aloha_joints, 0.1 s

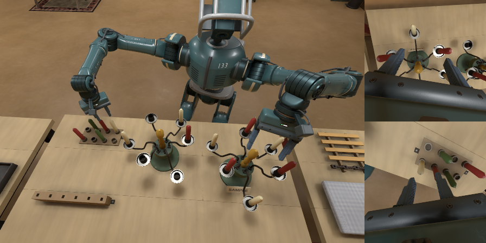R joints 123 61 -121 86 -74 89 -33, 483 -397 187, 0 1 -100, 82 -57 0, 42. L joints 138 53 -105 96 -77 91 42, 489 284 382, 42 0 -91, 1 -100 1, 85. Torso joints 338. Base. Camera 781 126 846, -52 -20 -83, -38 93 1
[2.402, 0.929, -1.841, 1.673, -1.336, 1.597, 0.730, 0.77, 2.140, 1.058, -2.112, 1.510, -1.295, 1.553, -0.585, 0.38, 0.338, 0.000, 0.000, 0.000]

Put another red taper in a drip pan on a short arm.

[2.402, 0.929, -1.841, 1.673, -1.336, 1.597, 0.730, 0.77, 2.098, 1.101, -2.124, 1.441, -1.327, 1.526, -0.611, 0.38, 0.338, 0.000, 0.000, 0.000]
